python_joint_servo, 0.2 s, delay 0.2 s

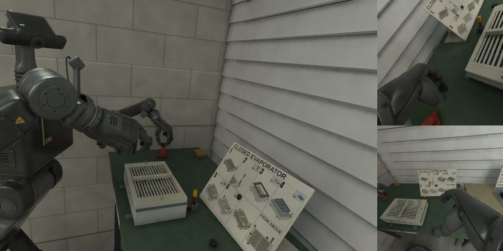R joints 61 78 -26 118 111 -72 45, 369 -243 395, -11 63 -77, 98 18 1, 78, tips 15 0 124, 24 93 126, 7 94 125, -10 41 66, -21 39 60. L joints 5 59 12 113 63 -80 3, 414 420 155, 0 1 -100, -98 20 0, 20, tips 15 -26 124, 24 -62 126, 6 -61 125, -10 -43 56, -22 -42 51. Torso joints 364. Base. Camera 506 -767 609, 3 96 -27, 99 0 10
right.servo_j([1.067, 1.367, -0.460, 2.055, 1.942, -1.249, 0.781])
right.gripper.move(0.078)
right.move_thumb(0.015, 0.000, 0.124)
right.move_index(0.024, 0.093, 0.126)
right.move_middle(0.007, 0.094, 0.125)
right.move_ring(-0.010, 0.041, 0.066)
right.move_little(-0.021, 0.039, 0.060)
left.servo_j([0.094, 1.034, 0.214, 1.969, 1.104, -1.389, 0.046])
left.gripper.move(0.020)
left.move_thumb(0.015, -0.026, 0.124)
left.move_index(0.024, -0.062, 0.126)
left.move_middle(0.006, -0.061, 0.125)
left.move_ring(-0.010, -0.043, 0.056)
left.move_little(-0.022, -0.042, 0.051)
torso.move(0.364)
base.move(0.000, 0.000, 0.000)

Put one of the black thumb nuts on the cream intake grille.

right.move_index(0.024, 0.094, 0.126)
right.move_little(-0.022, 0.040, 0.059)
left.servo_j([0.113, 1.049, 0.187, 2.195, 1.269, -1.457, 0.012])
left.gripper.move(0.005)
left.move_thumb(0.017, -0.041, 0.121)
left.move_index(0.023, -0.054, 0.123)
left.move_middle(0.006, -0.055, 0.123)
left.move_ring(-0.011, -0.042, 0.056)
left.move_little(-0.021, -0.041, 0.051)
